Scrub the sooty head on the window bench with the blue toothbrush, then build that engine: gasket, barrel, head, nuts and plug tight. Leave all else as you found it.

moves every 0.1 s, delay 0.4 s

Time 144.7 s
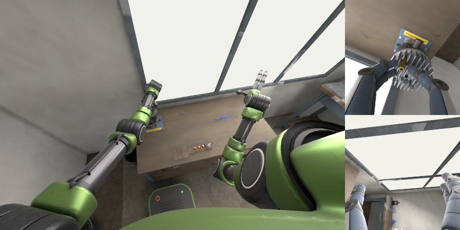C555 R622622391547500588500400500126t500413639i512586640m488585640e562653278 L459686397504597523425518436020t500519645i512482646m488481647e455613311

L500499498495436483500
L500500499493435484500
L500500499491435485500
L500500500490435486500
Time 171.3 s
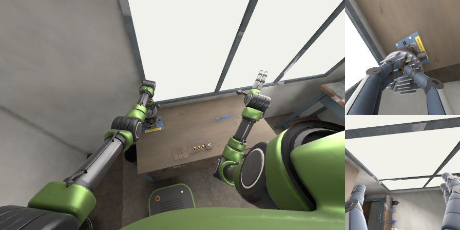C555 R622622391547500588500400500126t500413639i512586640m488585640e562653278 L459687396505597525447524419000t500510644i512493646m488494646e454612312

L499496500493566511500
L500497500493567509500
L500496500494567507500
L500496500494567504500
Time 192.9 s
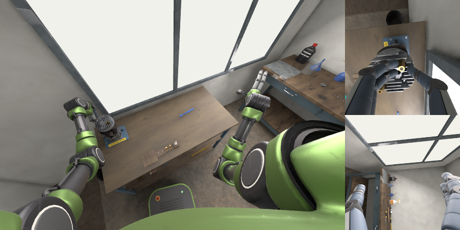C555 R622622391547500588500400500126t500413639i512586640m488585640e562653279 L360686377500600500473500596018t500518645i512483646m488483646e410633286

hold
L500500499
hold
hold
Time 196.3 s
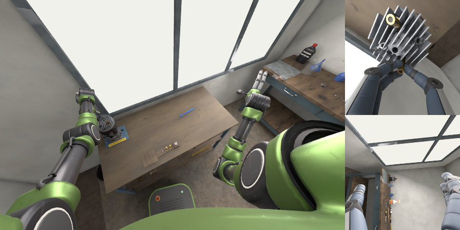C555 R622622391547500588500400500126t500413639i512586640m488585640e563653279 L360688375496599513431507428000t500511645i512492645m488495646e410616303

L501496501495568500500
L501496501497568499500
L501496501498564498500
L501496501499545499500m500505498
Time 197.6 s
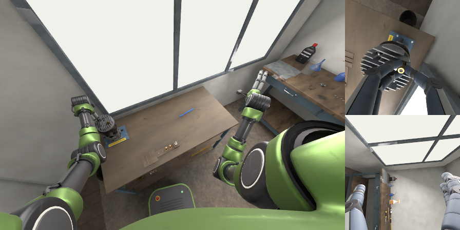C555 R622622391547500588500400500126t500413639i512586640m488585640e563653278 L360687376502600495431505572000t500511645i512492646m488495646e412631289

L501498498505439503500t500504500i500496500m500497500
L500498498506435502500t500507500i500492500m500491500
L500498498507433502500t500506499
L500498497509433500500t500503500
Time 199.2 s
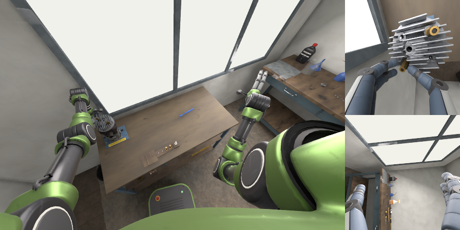C555 R622622391547500588500400500126t500413639i512586640m488585640e562653278 L360686376486596525544529415020t500519645i512482646m488482646e403612302

L500501500500435483500
L500501500499434485500
L500500500498434486500
L501501499497434488500
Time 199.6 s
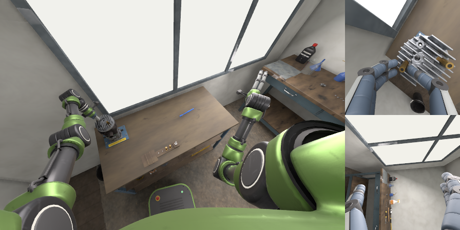C555 R622622391547500588500400500126t500413639i512586640m488585640e562653278 L360686376487598518595517474020t500519645i512482646m488482646e398612299

L501501500497434490500
L501501500497433492500
L501500500498433494500
L500500499499433496500
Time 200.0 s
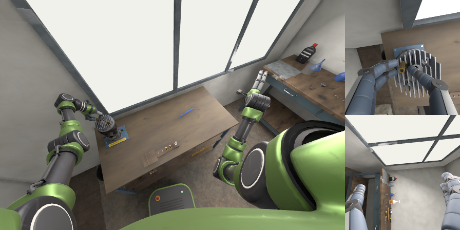C555 R622622391547500588500400500126t500413639i512586640m488585640e563653279 L360686376493599509591503542020t500519645i512482646m488482646e399620293

L500499499499436498500
L500499500500450499500
L501499501500467500500
L501500500500483500500
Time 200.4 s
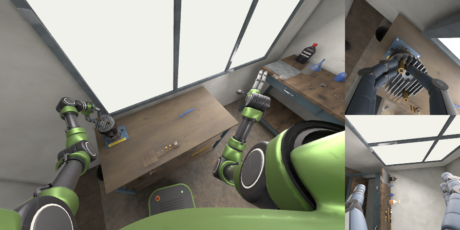C555 R622622391547500588500400500126t500413639i512586640m488585640e562653279 L360687376499600501532500595020t500519645i512482646m488482646e406630287

hold
hold
hold
hold
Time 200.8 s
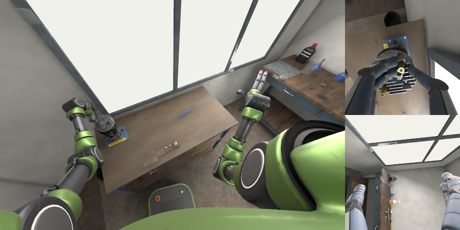C555 R622622391547500588500400500126t500413639i512586640m488585640e562653279 L360687377500600500474500597020t500519645i512482646m488482646e410633286

L500499498500503500500t500495500i500504500m500505500
L499499498500506500500
L499499498500508500500t500495500i500504500m500505500
L500499498501512500500t500495500i500504500m500505500
L501499498501528501500t500495500i500504500m500505500
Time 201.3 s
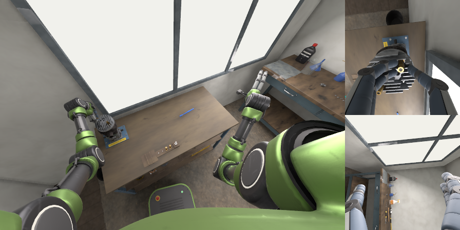C555 R622622391547500588500400500126t500413639i512586640m488585640e562653279 L360687377500600500473500596018t500518645i512482646m488483647e410633286

L502500498501547501500t500495500i500504500m500505500
L501499498502561503500t500501500i500505500m500505500
L501499498503566503500t500501500i500505500m500501500
L501499498503567505500i500505500m500499500
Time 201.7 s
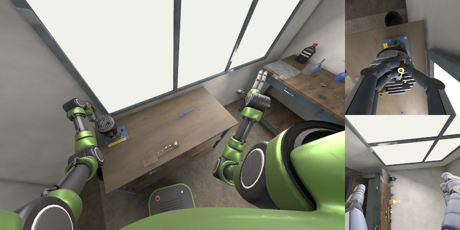C555 R622622391547500588500400500126t500413639i512586640m488585640e562653279 L360687377500600500484500599008t500513646i512487646m488488647e409632286

L501498498504567506500t500494498i500501499m500502499
L502498498504567509500t500490496i500504498m500506498
L502498497504567511500t500486494i500507496m500510496
L501498497503566513500t500486494i500508496
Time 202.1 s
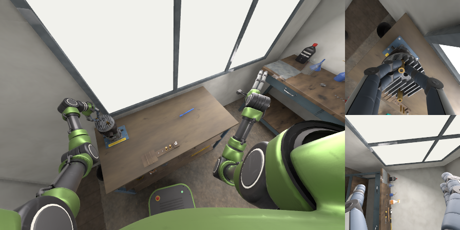C555 R622622391547500588500400500126t500413639i512586640m488585640e562653279 L360687376497600503552500585005t500513646i512491647m488492647e402625290

L501498497502566514500m500510496
L500498497500566516500
L500498497499566517500
L499498498496565517500
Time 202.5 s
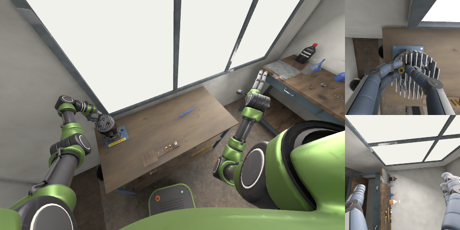C555 R622622391547500588500400500126t500413639i512586640m488585640e562653279 L360687376490599514599509511001t500511645i512492646m488493646e398616296

L499498498494565517500
L499497499492565516500
L498497499490565515500
L498497500488565513500
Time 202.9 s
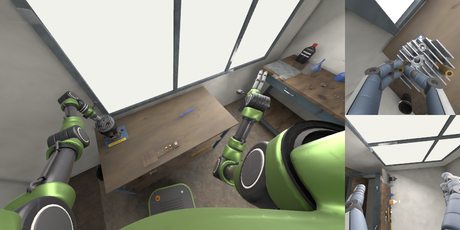C555 R622622392547500588500400500126t500413639i512586640m488585640e562653279 L360687375487596523581524446001t500510645i512492646m488494646e400612301

L498497501486565511500
L498497501485566509500
L499496502486566508500
L499496502487567506500
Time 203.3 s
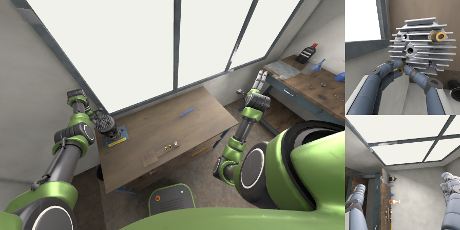C555 R622622392547500588500400500126t500413639i512586640m488585640e562653279 L360687375489596524514526404000t500510645i512492646m488494647e405612304

L499496502488567505500
L500496502490567504500
L500496501492567502500
L500496501493568501500
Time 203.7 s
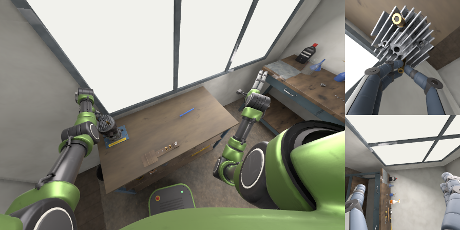C555 R622622391547500588500400500126t500413639i512586640m488585640e563653279 L360687375496599514439508421000t500511645i512493645m488494646e410616303

L500496501495568500500
L501496501496568499500
L501496501498564498500
L500496501499545499500
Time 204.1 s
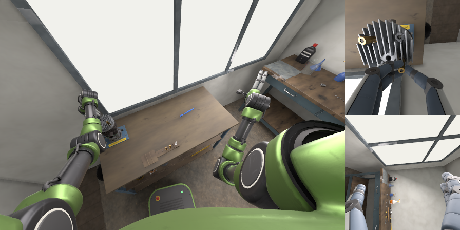C555 R622622391547500588500400500126t500413639i512586640m488585640e563653278 L360687376501600502400501500000t500511646i512493645m488495646e414626296

L500496500501523500500
hold
hold
hold
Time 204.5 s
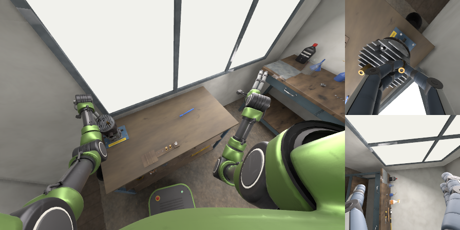C555 R622622391547500588500400500126t500413639i512586640m488585640e563653278 L360687376503600495423505563000t500511646i512493645m488495646e412630290

L501496499501495500500t500490496i500505498m500506497
L501496499501489501500t500497499i500502499m500502499
L501496498501474502500t500501500i500499500m500499500
L501496497502460503500t500502500i500498500m500499500
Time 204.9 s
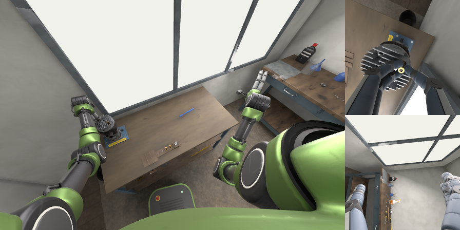C555 R622622391547500588500400500126t500413639i512586640m488585640e562653278 L359687376502600495431505572000t500511645i512493646m488495646e412631289

L501497497504446503500t500503500i500497500m500498500
L501499497505439503500t500504499i500496499m500497499
L500499498506435502500t500507499i500491500m500490499
L500499498508433501500t500507499
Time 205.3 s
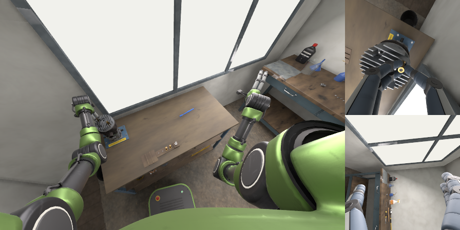C555 R622622391547500588500400500126t500413639i512586640m488585640e563653278 L360686376502600497414503552004t500513646i512491646m488492647e413630291

L500498497509433500500t500503500i500495501m500494500
L500498496510433499500
L501497496512434497500t500498501
L501497496513434496500t500499500
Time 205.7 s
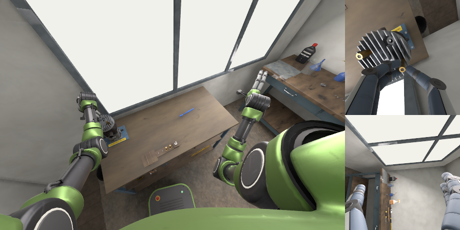C555 R622622391547500588500400500126t500413639i512586640m488585640e562653279 L360686376499600505402500478019t500520645i512484646m488484646e413624298

L501497496514434494500t500499500
L501497496514434492500
L501498496513435490500
L501497497512435488500
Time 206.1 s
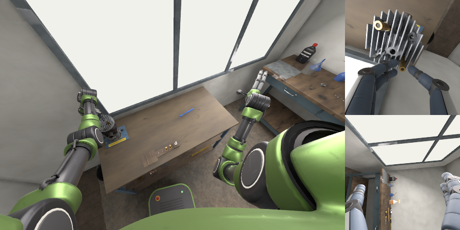C555 R622622391547500588500400500126t500413639i512586640m488585640e562653278 L360686375493598517448511415020t500520646i512482646m488482646e409615303

L501498498510436487500
L501498498508436485500
L501499499505436484500
L501499500503435483500
